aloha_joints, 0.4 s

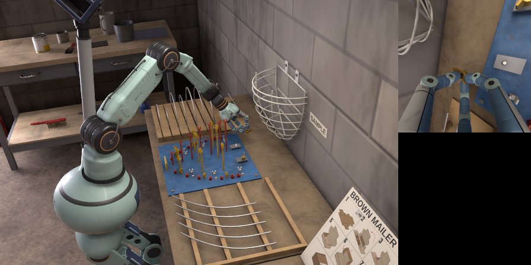R joints -31 43 91 -72 32 -69, 592 244 877, 57 -18 -80, -75 29 -60, 7, tips 0 -18 146, 7 4 146, -8 4 146. Torso joints 268. Base. Camera 125 -1310 1871, 14 84 -53, 98 -20 -7
[-0.544, 0.749, 1.593, -1.249, 0.560, -1.203, 0.05, 0.000, -0.018, 0.146, 0.007, 0.004, 0.146, -0.008, 0.004, 0.146, 0.268, 0.000, 0.000, 0.000]

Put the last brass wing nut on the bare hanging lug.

[-0.576, 0.846, 1.259, -0.732, 1.077, -1.064, 0.04, 0.000, -0.018, 0.146, -0.006, 0.003, 0.139, 0.005, 0.003, 0.140, 0.268, 0.000, 0.000, 0.000]
